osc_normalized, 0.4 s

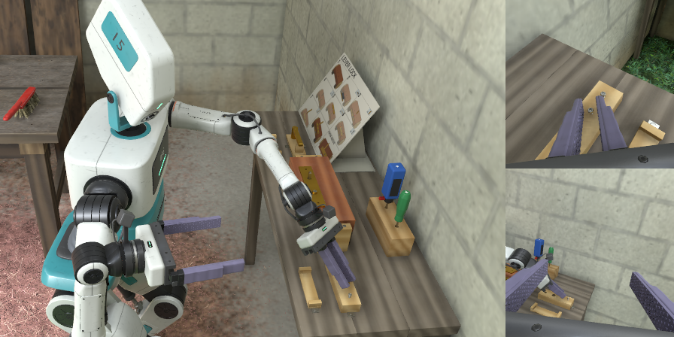R 352 -388 1182, 91 41 -7, 41 -91 6, 128. L 663 -163 876, 59 -42 -69, -58 -81 0, 20. Base. Camera 399 -1190 1944, -1 81 -58, 100 6 7

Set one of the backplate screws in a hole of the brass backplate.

[0.000, 0.000, 0.000, 0.000, 0.000, 0.000, -1.00, 0.006, 0.001, -0.018, 0.000, 0.000, 0.000, 0.99, 0.000, 0.000, 0.000]
